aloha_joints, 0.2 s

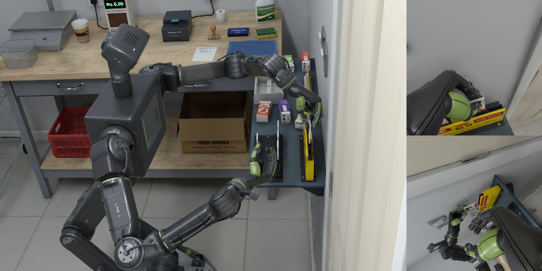R joints 33 51 -22 107 124 -42 97, 501 -142 207, 5 84 54, 62 40 -68, 27, tips 15 26 125, 24 68 126, 7 67 126, -10 41 66, -21 39 59. L joints 88 26 -64 84 60 -76 74, 623 44 174, 10 -46 -88, -98 -18 -1, 0, tips 15 -38 124, 24 -52 125, 7 -53 125, -10 -42 56, -22 -42 51. Torso joints 409. Base. Camera 707 -1403 1188, -24 78 -58, 97 22 -10
[1.536, 0.451, -1.113, 1.469, 1.041, -1.330, 1.296, 0.00, 0.015, -0.038, 0.124, 0.024, -0.052, 0.125, 0.007, -0.053, 0.125, -0.010, -0.042, 0.056, -0.022, -0.042, 0.051, 0.579, 0.885, -0.377, 1.872, 2.157, -0.728, 1.686, 0.28, 0.015, 0.026, 0.125, 0.024, 0.068, 0.126, 0.007, 0.067, 0.126, -0.010, 0.041, 0.066, -0.021, 0.039, 0.059, 0.409, 0.000, 0.000, 0.000]

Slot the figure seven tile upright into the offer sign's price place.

[1.507, 0.453, -1.103, 1.481, 1.017, -1.322, 1.297, 0.00, 0.016, -0.049, 0.120, 0.023, -0.047, 0.123, 0.006, -0.048, 0.122, -0.011, -0.042, 0.057, -0.022, -0.042, 0.051, 0.573, 0.883, -0.376, 1.870, 2.158, -0.729, 1.679, 0.28, 0.015, 0.025, 0.125, 0.024, 0.068, 0.126, 0.007, 0.067, 0.126, -0.010, 0.041, 0.065, -0.021, 0.039, 0.059, 0.412, 0.000, 0.000, 0.000]
